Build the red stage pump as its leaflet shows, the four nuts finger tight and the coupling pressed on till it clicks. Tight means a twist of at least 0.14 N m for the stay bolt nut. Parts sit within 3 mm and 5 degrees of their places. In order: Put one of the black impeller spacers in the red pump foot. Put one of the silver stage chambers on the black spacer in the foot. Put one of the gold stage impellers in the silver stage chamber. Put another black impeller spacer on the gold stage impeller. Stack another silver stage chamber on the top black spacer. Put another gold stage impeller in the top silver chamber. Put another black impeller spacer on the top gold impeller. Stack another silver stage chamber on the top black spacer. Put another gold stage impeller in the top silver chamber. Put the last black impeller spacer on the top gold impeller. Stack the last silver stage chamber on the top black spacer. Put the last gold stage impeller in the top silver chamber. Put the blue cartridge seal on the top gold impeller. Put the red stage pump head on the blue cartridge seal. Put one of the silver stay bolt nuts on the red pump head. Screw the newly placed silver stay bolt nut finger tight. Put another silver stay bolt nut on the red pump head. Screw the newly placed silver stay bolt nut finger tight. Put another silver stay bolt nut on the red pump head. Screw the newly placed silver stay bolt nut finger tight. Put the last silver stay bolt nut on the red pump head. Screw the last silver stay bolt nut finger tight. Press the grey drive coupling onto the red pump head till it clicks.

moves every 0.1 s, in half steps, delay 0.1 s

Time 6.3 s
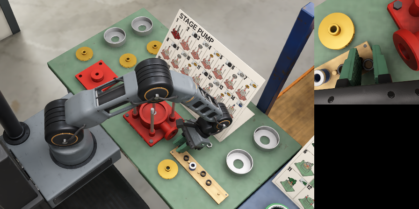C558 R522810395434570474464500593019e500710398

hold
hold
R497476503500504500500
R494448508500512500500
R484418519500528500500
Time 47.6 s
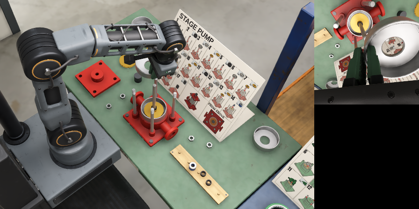C558 R503740423481598511460482590007e435671387

R511578482504498502500
R503576495
R502564499
R501550502
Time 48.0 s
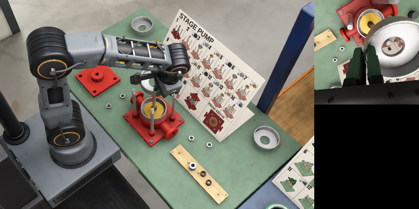C558 R505755417480597513460480589007e440672389

R500528500
hold
hold
hold
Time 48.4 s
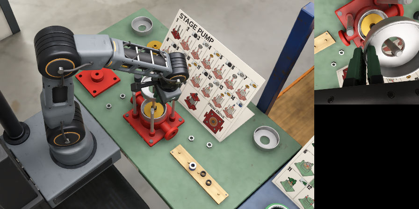C558 R505762417480597513459480589007e443672390

R500520500
R500546500
R503572500
R500586500
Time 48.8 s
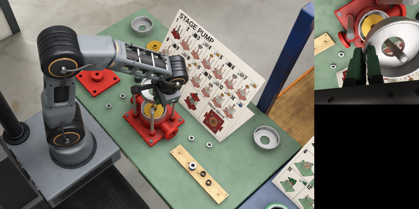C558 R505767417480597513459480589007e446673390

R500588500
R500580500
R500556500
R500532500
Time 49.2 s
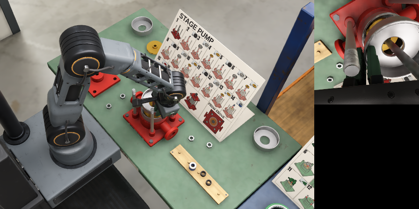C558 R506786417480597513459480589007e458676394

R500512500
hold
hold
R500498500
hold
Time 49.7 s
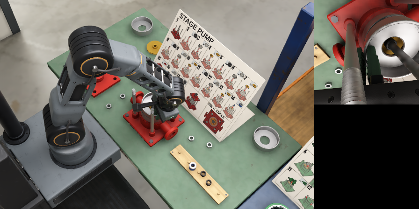C558 R505790417480597513459480589007e462677395

hold
hold
R500500500500500500521
hold
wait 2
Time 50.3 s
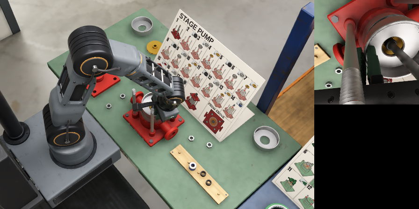C558 R505790417480597512459480589008e462677395

hold
hold
hold
hold
R500478497
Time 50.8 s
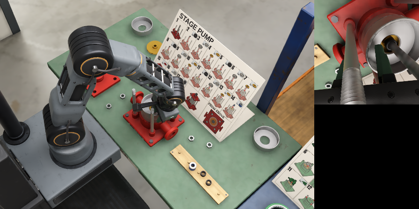C558 R506790417480597513459480589028e462677395

R500452497
R500420497
R499394498501500502505
R496380495
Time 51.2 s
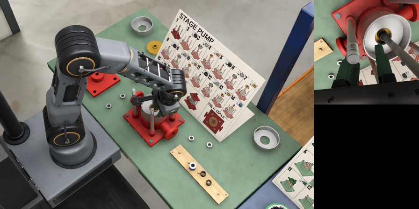C558 R506777417480597513459480589028e454675393

R490378498500498500500
R475388511497504503500
R458410528494516511500
R445466558486536523500
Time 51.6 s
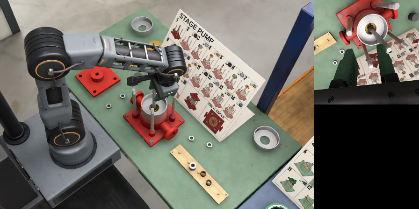C558 R502752418479597513462480590033e438672388

R439522585482554534500
R440556599485558537500
R446564600489552536500
R453568602493546532500
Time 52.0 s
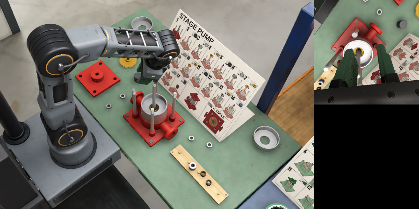C558 R489757436462592512502488599033e441672391

R460572603498542528500
R466574604500536524500
R470574603501532520500
R473576603503528519500
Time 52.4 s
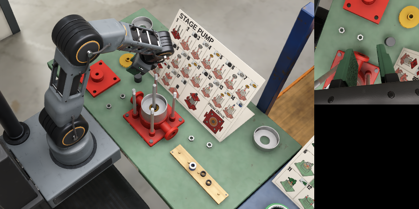C558 R481772458450584522532494595033e453676403

R475578603504526517500
R477578605505526515500
R477578605503524513500
R477576602506524513500
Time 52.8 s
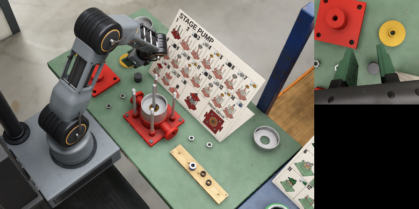C558 R475789480445577533550498587033e463685419

R479574598506524513500
R484560577504518510500
R489542552504514507500
R494522526
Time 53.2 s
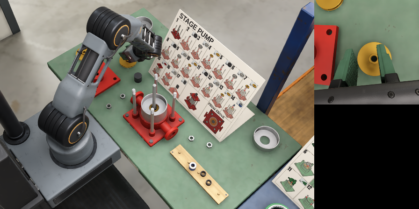C558 R471803499444571543562501579033e468698434

hold
hold
hold
R502514499
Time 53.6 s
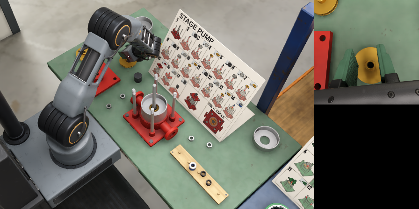C558 R470805501445570545563500577033e469701437

R503526497
R504530499
R502528499
R500516500
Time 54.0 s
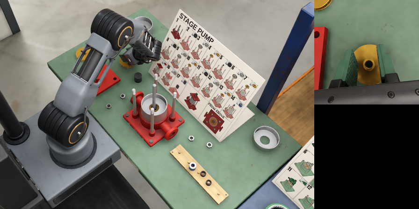C558 R471810501445570545563500577033e470704438

R500506500
hold
R499500498500500500484
hold
hold
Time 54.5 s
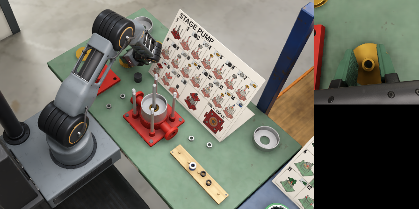C558 R471811501445570545563500577033e471705439

hold
hold
hold
hold
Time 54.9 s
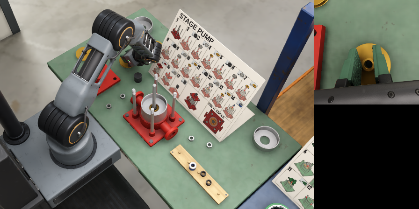C558 R471811500445570545563500577022e471705439

R500500500500500500495
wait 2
R503478495
R505454485500502500500
R516432460500504500500
R524422437500504500500
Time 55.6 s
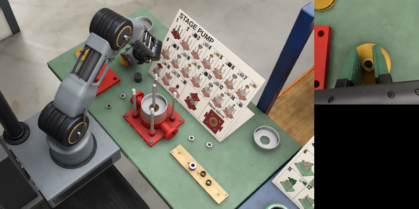C558 R471805498445570546564500577022e470701436

R531414423500504500500
R530412421500506500500
R530412421500506500500
R531412420498504501500
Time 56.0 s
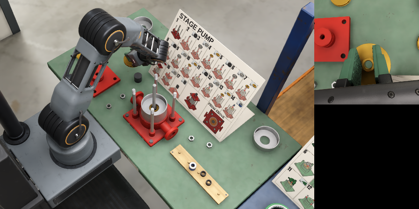C558 R478786482448570549568500573022e466687421

R530412419498504501500
R530414419500506500500
R532414417500506500500
R533418416498504501500
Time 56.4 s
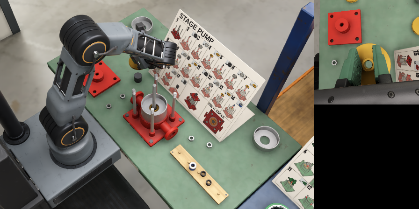C558 R485767464450570551571500570022e457677404

R535422415498504501500
R536428410500506500500
R538448404500506500500
R538470401500504500500
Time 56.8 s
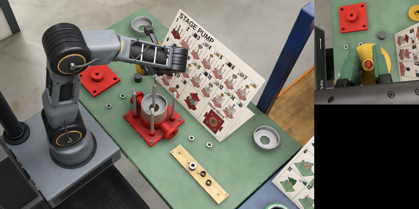C558 R493751445452570553574500567022e448673393

R531494423498504501500
R521512450
R510512478
R503504492499500498500
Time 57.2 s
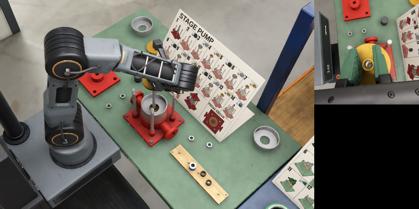C558 R498750431453570554576500565022e448673390

R502500499
R500500500
R500502500
R500510500
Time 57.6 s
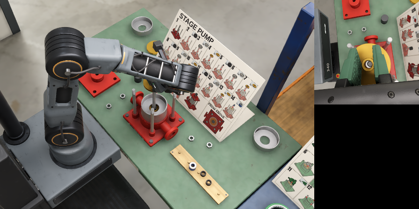C558 R499750430454570554576500565022e449673389

R501520502
R503524500
R502524499501500502500
R500520497508502506500
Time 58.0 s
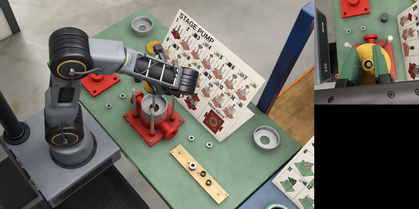C558 R499755430453570554576500565022e451674390

R502516499515502511500
R503510497521500519500
R503504497525498523500
R503504497528500523500
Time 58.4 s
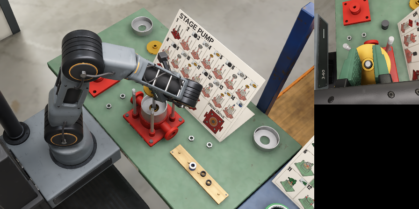C558 R499758430447557562576500565022e458675390

R503504497529500525500
R505502496529500525500
R503502495529500525500
R502504496531500524500
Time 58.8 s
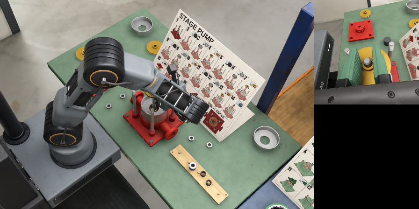C558 R500758429438532572576500565020e470681389

R503506497528500523500
R503508497525500520500
R503516497521500519500
R502538499512500511500
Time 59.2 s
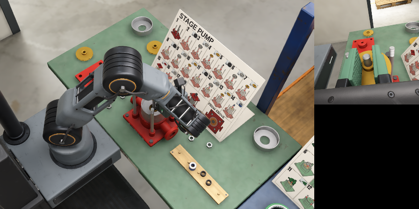C558 R500760428435506576576500565020e481687388

R500560500
R500578500
R503586500
R501570502500500500500
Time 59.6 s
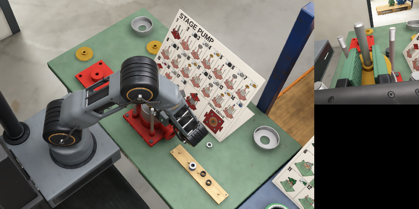C558 R500774428435501576576500565020e491697388

R501546502
R501522502
hold
hold
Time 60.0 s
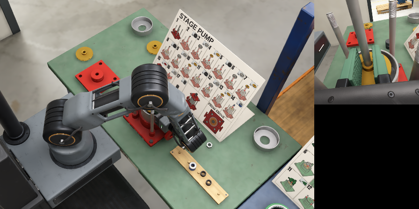C558 R500783428435501576576500565020e497705389

hold
R501498502500500500510
R501498502500500500509
hold
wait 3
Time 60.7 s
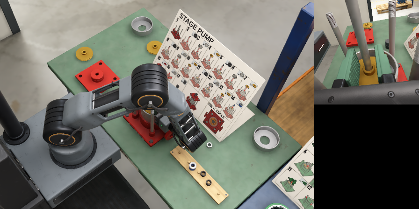C558 R500783428435501576576500565030e497705389

hold
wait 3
R508480488
R516456478497500497500
R522428473491500492500
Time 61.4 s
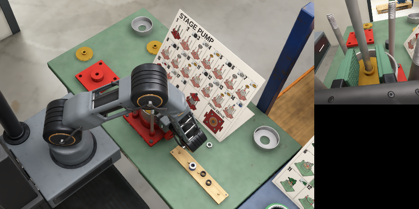C558 R501781428435501576576500565029e496704388

R526412469484500487503
R539440448477500480500
R553486427472500477500
R563534419472500477500
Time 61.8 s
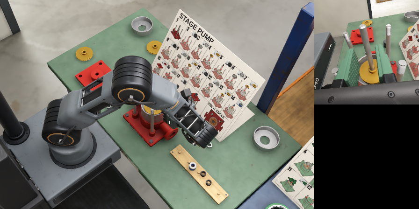C558 R508766419436517575576500565032e486692384

R563566419475500480500
R563580419477500480500
R561582418477500480500
R561580418475500480500
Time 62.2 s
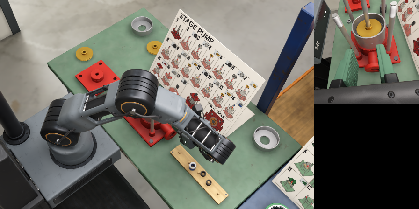C558 R521777402441540570576500565032e491697377

R563580419475500480500
R561582421477500480500
R558578423479500481500
R544560438481500484500
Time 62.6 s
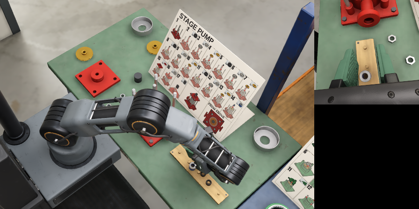C558 R535794384448560561576500565032e498709370

R530542458485500489500
R516524481
R506510495
hold
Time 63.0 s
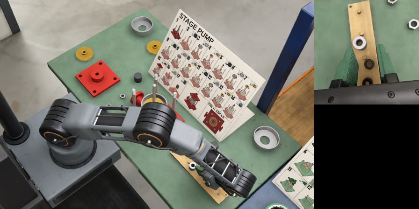C558 R542804374453570554576501565032e501716366

hold
R497512500
R494522500
R497526500
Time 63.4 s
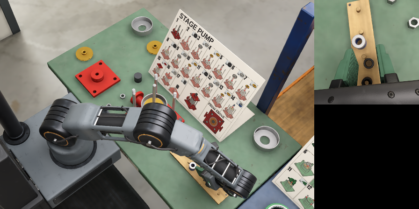C558 R542805374453570554576500565032e501717366

R500524500
R500514500
hold
R500500500
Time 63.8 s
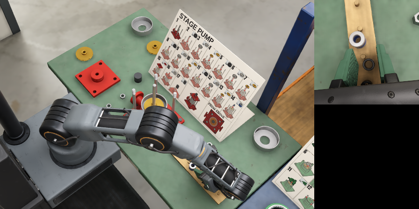C558 R542810374453570554576501565032e502720365

R500500500499500498484
hold
hold
hold
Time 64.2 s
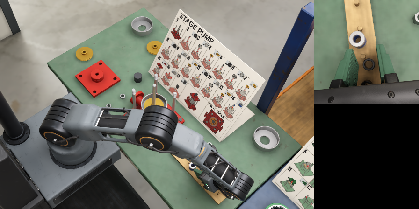C558 R542810374454571554576500565030e502719366

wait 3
R500500500500500500496
hold
hold
R498480504
R491458511
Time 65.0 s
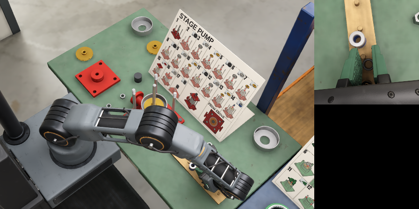C558 R542810374454571554576500565019e502719366

R476438531
R462426551
R454418560
R451416563
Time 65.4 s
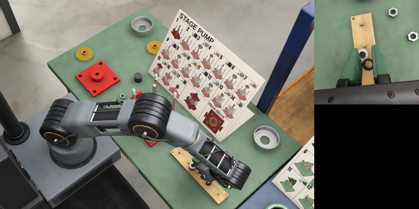C558 R537797380454571554576500565019e496707370

R451414563
R450414564
R450416564
R451416566
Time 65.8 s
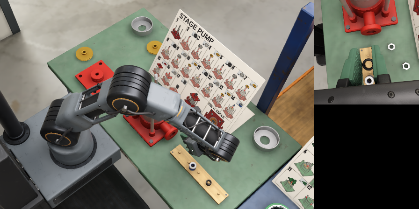C558 R526779394454571553576500565019e483690378

R450416567
R448420569
R445424571
R443430575504500502500
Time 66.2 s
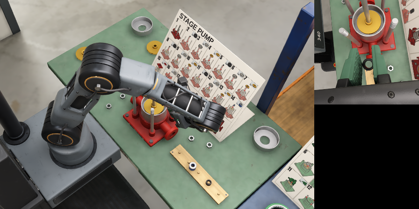C558 R515761408454571553576500565019e467679385

R439448579
R440470578
R454494560
R472512538
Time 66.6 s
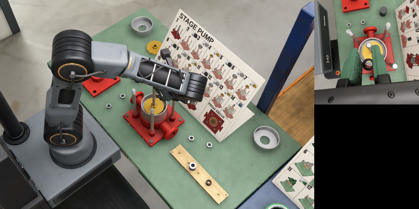C558 R503750425454570554576500565019e451674389

R487512519
hold
hold
hold
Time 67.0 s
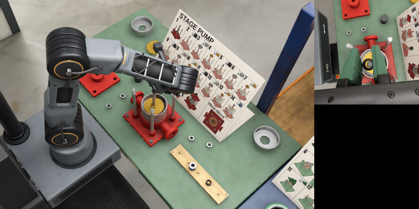C558 R499752430454570554576500565019e449673390

R502510499
R500520500
R500524500
R500524500501500502500
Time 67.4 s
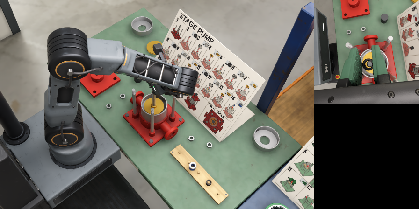C558 R499754430454570554576500565019e450673390

R502518499509500508500
R503510497519500516500
R503504497524498522500
R503502497528498523500
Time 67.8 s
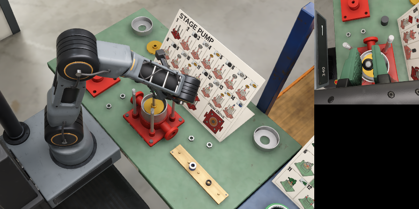C558 R499757430450563559576500565019e456675390

R502504496528500523500
R502504496528500523500
R505504496528500523500
R505504496527500525500
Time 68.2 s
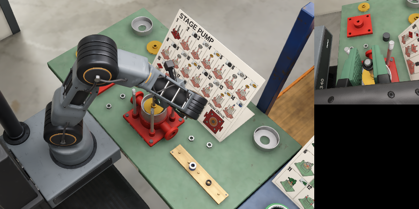C558 R499758429440539570576500565019e467679389

R505506496527500525500
R503506495528500523500
R505512496525500520500
R503522497519500516500
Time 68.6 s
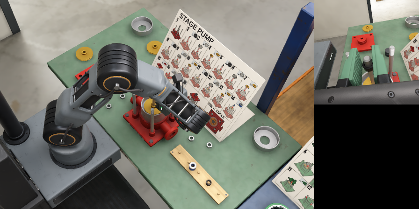C558 R500759429436512576576500565019e479686388

R502540499509500508500
R502560499
R502578499
R503584500
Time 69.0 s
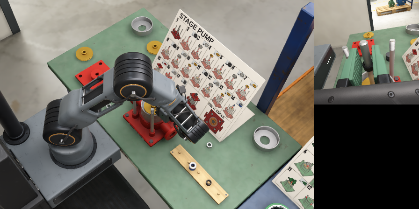C558 R500767428435501576576500565019e488694388

R501568502
R498544501
R500522500
hold
